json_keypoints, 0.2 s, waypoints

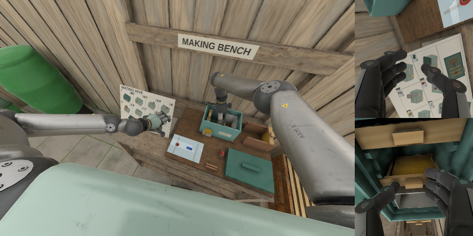R 650 -181 153, -4 -27 -96, 99 -16 1, 45, tips 0 -34 145, 23 28 146, 0 29 146, -23 28 147. L 496 174 225, 67 -31 -67, -49 49 -72, 25, tips 0 22 145, 23 -21 147, 0 -21 147, -23 -21 147. Base. Head 12 54. Camera 127 17 804, 57 12 -81, 20 -98 0
{"right": {"points": [654.7, -148.1, 268.8, 617.9, -175.7, 153.3, 682.2, -186.2, 153.7], "thumb": [0.0, -34.3, 145.0], "index": [23.0, 28.2, 146.2], "middle": [0.0, 28.6, 146.4], "ring": [-23.0, 27.9, 146.6]}, "left": {"points": [415.5, 211.4, 306.3, 484.6, 184.8, 209.1, 506.9, 162.5, 241.8], "thumb": [0.0, 22.3, 144.7], "index": [23.0, -20.8, 146.7], "middle": [0.0, -20.8, 146.6], "ring": [-23.0, -21.0, 146.7]}, "base": [0.0, 0.0, 0.000], "head": [0.202, 0.946]}

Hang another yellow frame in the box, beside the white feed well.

{"right": {"points": [654.5, -148.2, 285.4, 624.5, -177.4, 169.9, 676.2, -186.3, 170.6], "thumb": [0.0, -24.2, 142.7], "index": [23.0, 23.6, 145.2], "middle": [0.0, 23.8, 145.4], "ring": [-23.0, 23.4, 145.6]}, "left": {"points": [415.5, 211.6, 306.1, 484.6, 185.2, 209.0, 507.1, 162.8, 241.6], "thumb": [0.0, 22.4, 144.7], "index": [23.0, -20.6, 146.6], "middle": [0.0, -20.9, 146.5], "ring": [-23.0, -21.1, 146.7]}, "base": [-0.1, -0.8, 0.000]}
